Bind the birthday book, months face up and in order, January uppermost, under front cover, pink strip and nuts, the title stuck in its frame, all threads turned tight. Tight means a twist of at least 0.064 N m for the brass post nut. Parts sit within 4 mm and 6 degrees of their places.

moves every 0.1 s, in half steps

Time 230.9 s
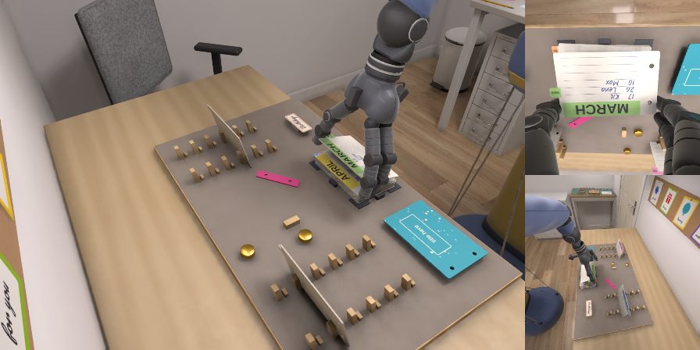C541 R537623397476597489546501411146t500410675i515573679m485585680e537494503

R498512504
R502500502500500500500
hold
hold
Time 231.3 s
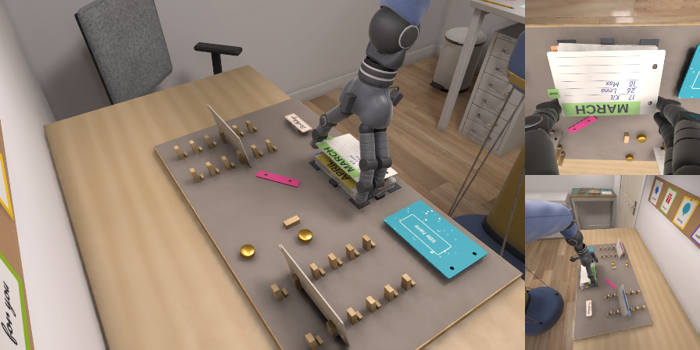C541 R536625398478597489546501411146t500410675i515573679m485585680e536496503

hold
hold
R504502504
R505506508500502500500
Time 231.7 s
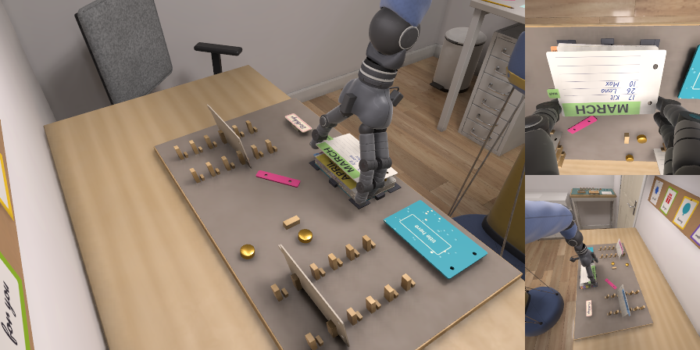C541 R537625398478597489546501411146t500410675i515573679m485585680e536496503

R506506506
R504504502
R502506500
R502510498
